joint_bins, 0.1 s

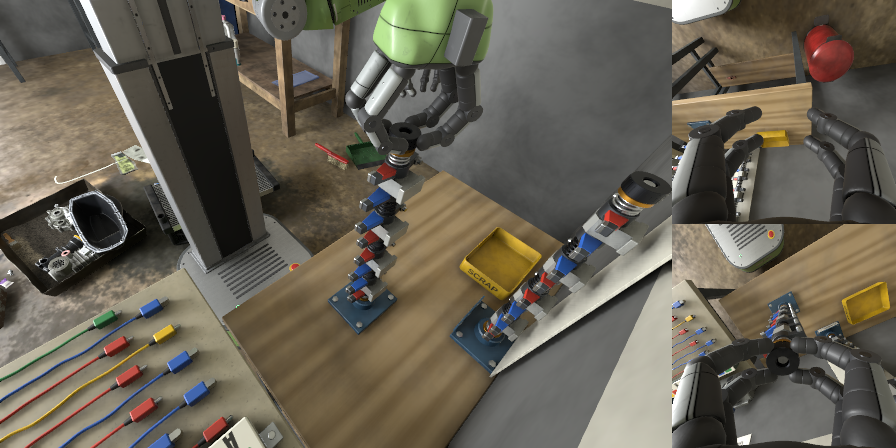R joints -24 16 79 13 54 -139 14, 551 10 1093, -1 0 -100, 45 89 0, 16, tips 18 -17 130, 18 15 129, -18 12 128, -18 -15 130. L joints 69 -32 46 96 75 -131 -116, 294 438 939, 44 -10 -89, 21 98 0, 50, tips 19 33 147, 18 -33 147, -18 -33 147, -18 33 147. Torso joints 807. Base. Camera 708 -250 1285, -46 48 -75, 68 74 5

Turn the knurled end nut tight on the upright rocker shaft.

129 129 127 128 127 130 170 1 128 128 128 128 128 128 128 128 128 128 128 128 128 128 127 128 127 129 127 100 128 128 128 128 128 128 128 128 128 128 128 128 129 128 128 128
